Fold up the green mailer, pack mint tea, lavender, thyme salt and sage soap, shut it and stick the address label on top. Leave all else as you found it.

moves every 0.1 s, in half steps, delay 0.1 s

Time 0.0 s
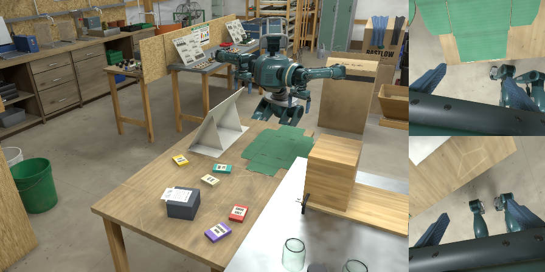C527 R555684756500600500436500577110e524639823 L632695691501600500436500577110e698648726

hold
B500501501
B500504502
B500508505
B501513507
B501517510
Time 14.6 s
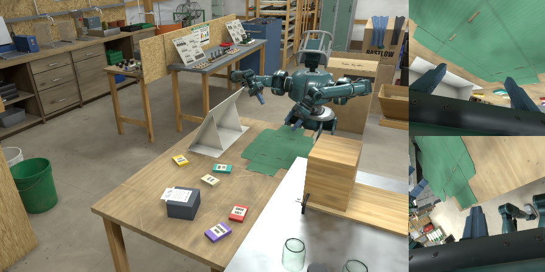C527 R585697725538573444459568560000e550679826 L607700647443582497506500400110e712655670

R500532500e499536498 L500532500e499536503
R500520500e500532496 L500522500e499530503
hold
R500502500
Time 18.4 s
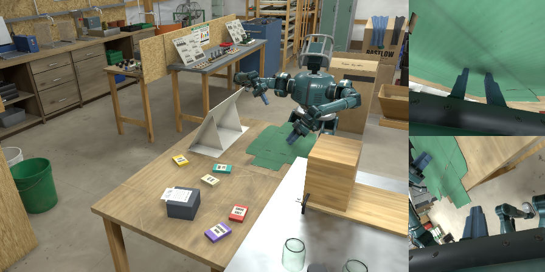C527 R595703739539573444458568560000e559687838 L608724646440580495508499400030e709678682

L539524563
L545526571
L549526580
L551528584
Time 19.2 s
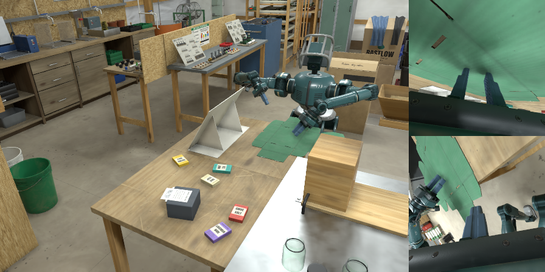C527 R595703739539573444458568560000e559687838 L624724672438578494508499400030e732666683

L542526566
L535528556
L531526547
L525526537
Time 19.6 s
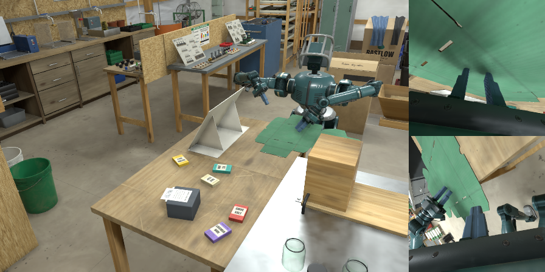C527 R595703739539573444458568560000e559687838 L632724685438578494508499400030e739662685

L516526523
hold
hold
L508526512
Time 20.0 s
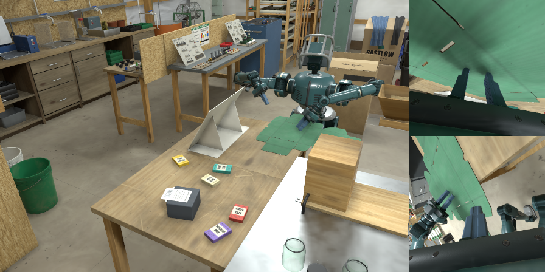C527 R595703739539573444458568560000e559687838 L633724687439579494508499400030e740661685

L519524524
L531524536
L530524532
hold
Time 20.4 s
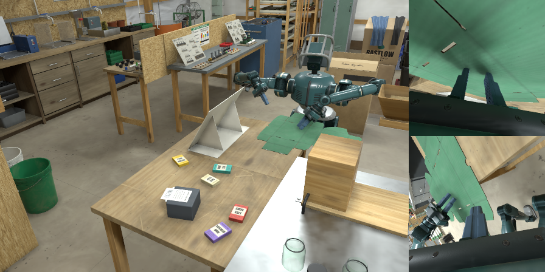C527 R595703739539573444458568560000e559687838 L636724691439579495508499400030e742661686

hold
L508524507503502492500
hold
hold
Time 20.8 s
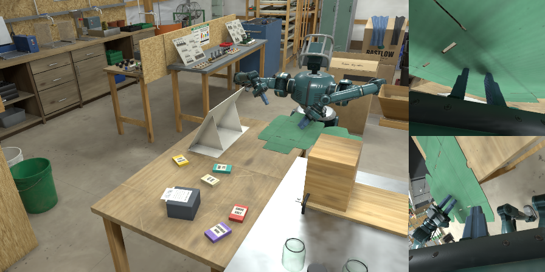C527 R595703739539573444458568560000e559687838 L637724692439579495508499400030e743660686

R505554502 L503508501
R512606501500502500500 L497494495
R519616488 L488494481
R522592473 L482498473
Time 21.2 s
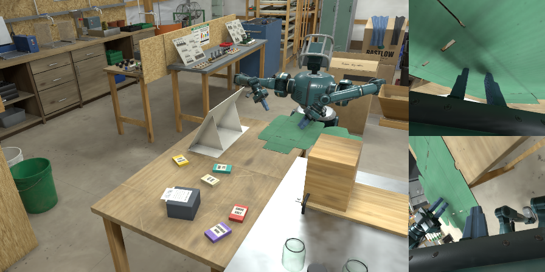C527 R597716739539573444459568560000e559690841 L637723691441581496507500400030e742660686

R525572465 L488516477
R525558465 L495524489
R526548462 L501522497
R522544464e491500451
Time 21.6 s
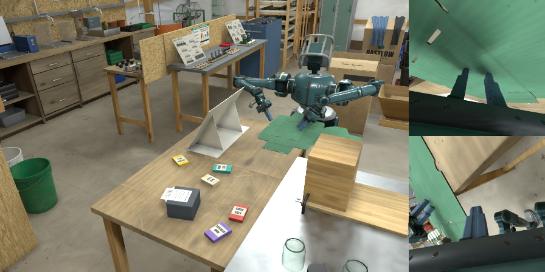C527 R602730732539573444459568560000e557692835 L634724687441580496507500400030e740662685

R518520473e494494465
R514488484500498500500
R516454487497492499500
R522430482496486497500
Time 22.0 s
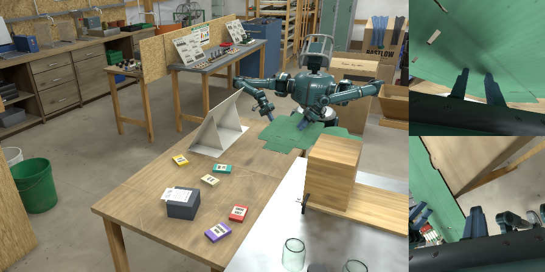C527 R606732727539573444458568560000e556691827 L634724687440580496507500400030e740662685

R531424469496484496500
R534432452496482496500
R520450429496482497500
R504462415496484497500
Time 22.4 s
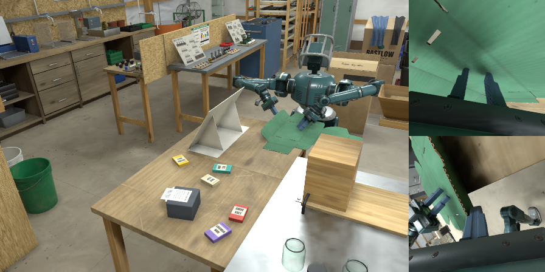C527 R611718721547571448453571553000e555687820 L634724687440580495507499400030e740662685

R502474410496488496500e508484413
R508484413496488496500e511490416 Le491498500
R529498420496488496500
R548512431496486496500
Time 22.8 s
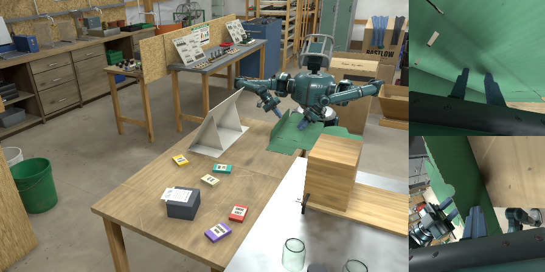C527 R612713704554569452449573546000e556685802 L634724686440580495508499400030e740662685

R554528446496490497500
R544536462
R528526479497500499500
R520520486
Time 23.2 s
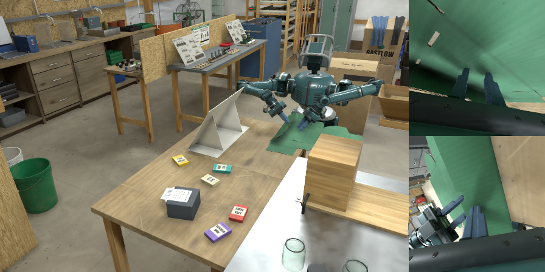C527 R620717696558567454447574542000e559687789 L634724686441580495508499400029e740661685

hold
hold
hold
hold
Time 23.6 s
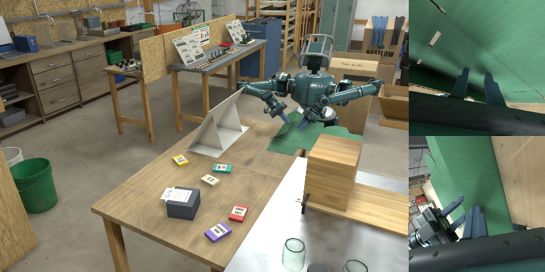C527 R620718695558567454447574541000e559687789 L635724686441580495508499400030e740662685

hold
hold
hold
hold
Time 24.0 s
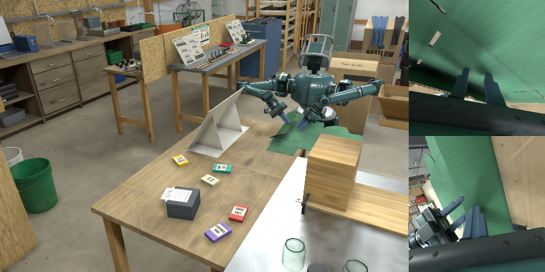C527 R621718695558567454447574542000e559687788 L635724686441580495508499400030e740662685

hold
L532486502521490505500
L566452498538480517500
L591442490550472529500
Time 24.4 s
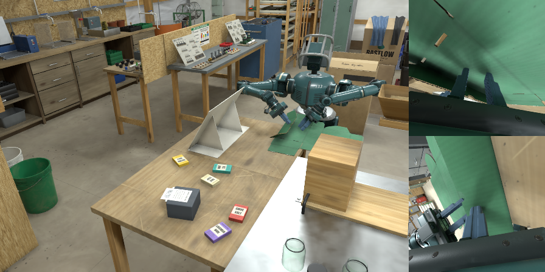C527 R622718694558567453448575541000e560687788 L639722686439579499512508401030e743663685

L605460490556468530500
L618476485561466532500
L626478484561466532500
L632480483561466532500
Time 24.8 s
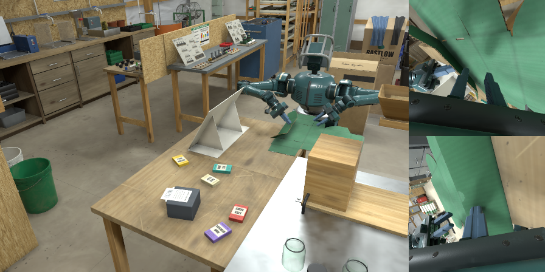C527 R622718694558566453448575541000e560688788 L661714684422561510528549417030e773678693

L634482482561466532500
L632486483561466532500
L630490482559466533500e566586628
L633510480556468530500e545584625
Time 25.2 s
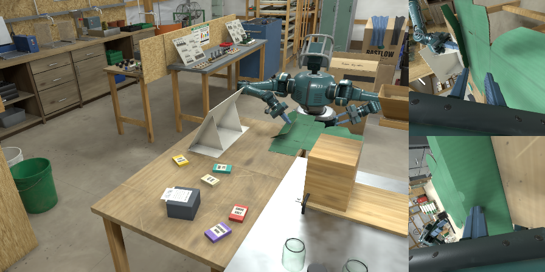C527 R622718694558566453448575541000e560688788 L688710680408537510529584454030e797697716

L635534479553470529500e530574622
L616556482549472527500e517554606
L585564486546476524500e507540581
L522554491528486515500
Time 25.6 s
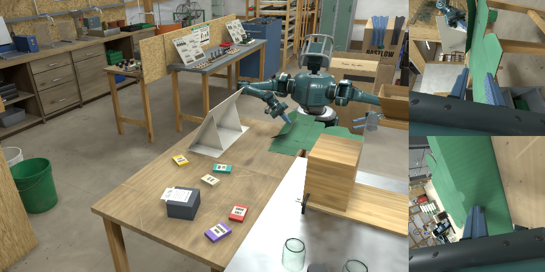C527 R622718694558566453448575541000e560688788 L713717676401516498516598492030e804712741

L468542494512494505500
R501514502503498501500 L433526496
L426516495
L419508496
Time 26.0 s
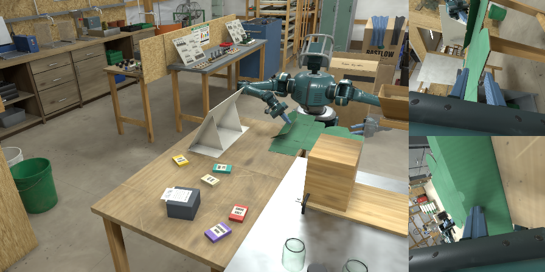C527 R622718694559566453448575541000e560688788 L704725675401512495512599502030e803713738

L421506495e488464432
L449504497e492468453
L481504498e497484481
hold
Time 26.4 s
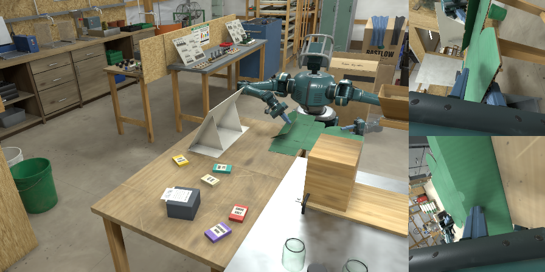C527 R622718694559566453448575541000e560688788 L693726675401512495512599502030e802708729

hold
hold
hold
L500500500500500500469
hold
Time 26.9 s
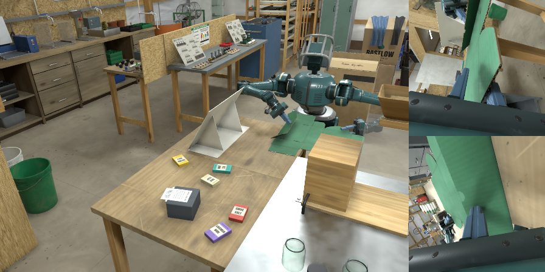C527 R622718694559566453448575541000e560688788 L693726675401512495512599502030e802708729

hold
hold
hold
hold
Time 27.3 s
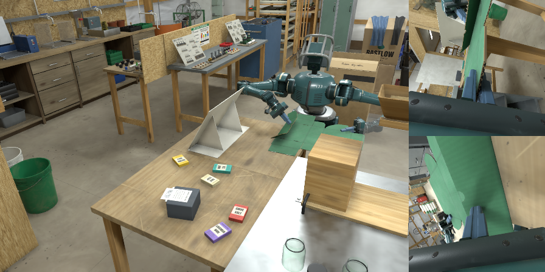C527 R622718694559566453448575541000e560688788 L693725675401511495511599501004e802708729

L496488502495500485500
L491452504481500462500e503476496
L483424511470500446500e501460484
L471410517468500440500e487448453
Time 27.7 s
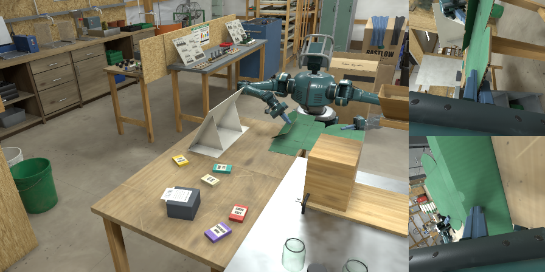C527 R622718694559566453448575541000e560688788 L693721675402520494520598495003e802706729

L460412522469502437500e469444420
L447414529469502437500
L437420534469502439500
L426430540471502438500
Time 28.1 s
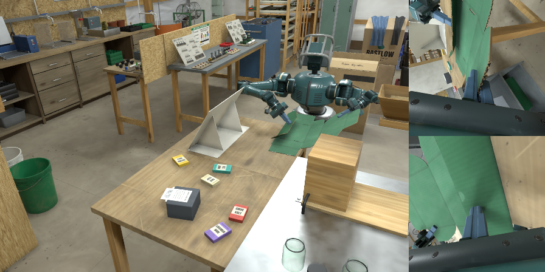C527 R622718694558566453448575541000e560687788 L687702678420557483560575473003e797695715

L419442543471500438500
L413456546472500440500
L410470548471502443500e328358457
L406486549473502442500e322360493
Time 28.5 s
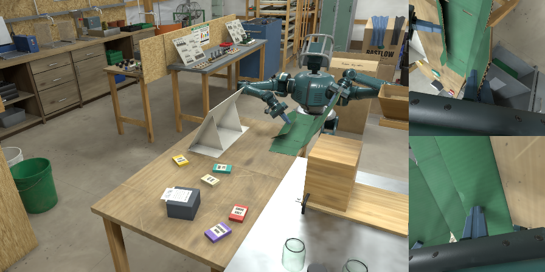C527 R622718694558566453447575541000e560687788 L671686687455581463586529459003e761662691

L404500550472500440500e312376523
L403514551472500440500e304404542
L408526549473500442500e313428565
L425532538480500452500e353448574
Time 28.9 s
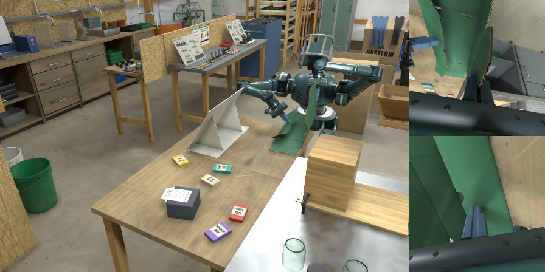C527 R622718694558566453448575540000e560688788 L655682696486583445589487457003e732643697

R498502501 L454532523489500470500e411466563
R476462501504496503500 L497520504505500497500e500482522
R457420508505494506500 L534510487518500522500e575500480
R462404526506498517500 L554506470526498534500
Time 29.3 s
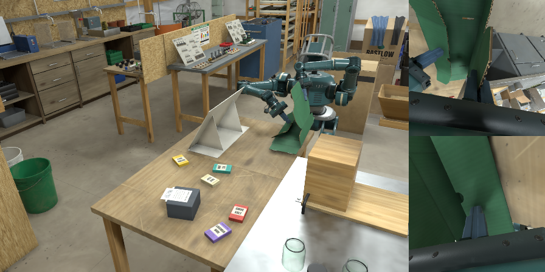C527 R618713694559567455446574541000e560684788 L646684702501577437585466460003e718634708

R488420555508502529500 L557508458527504531500
R528448587511500544500e510416533 L556512443522520522500
R557476610514498554500e518412527 L554516430515540512500e622584441
R549512621517494561500e521424523 L546518423507550505500
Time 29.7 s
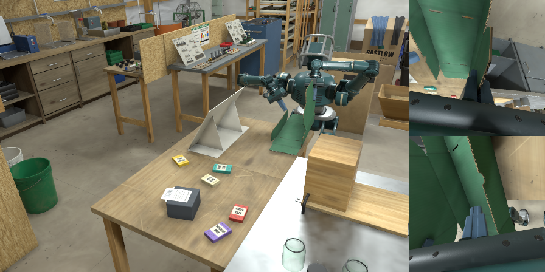C527 R617698705545579459434561544000e561673792 L656682695482584448587489451002e738640700

R522536614515494557500e518444522 L534514425500554500500
R500532572509498536500 L521508427496556497500
R498514528505500513500 L518506428496558497500
L511506428497558499500
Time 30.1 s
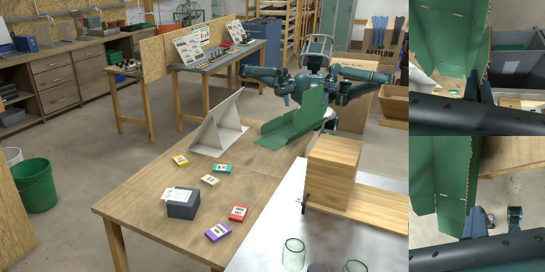C527 R624702726514593466416529545000e564661797 L663684681462585463562494422002e756657693

L505504430496556500500
L499504431495556498500
L492504435495558498500
L479504441496558500500
